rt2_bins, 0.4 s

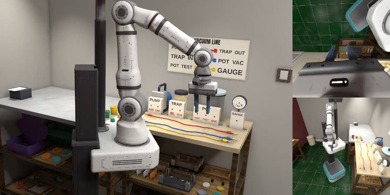R 333 -131 275, 8 2 -100, -82 57 -5, 36. Base. Camera -163 -1274 636, 21 95 -25, 98 -20 4

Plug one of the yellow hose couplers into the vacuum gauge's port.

0 178 179 98 84 147 234 171 128 128 128
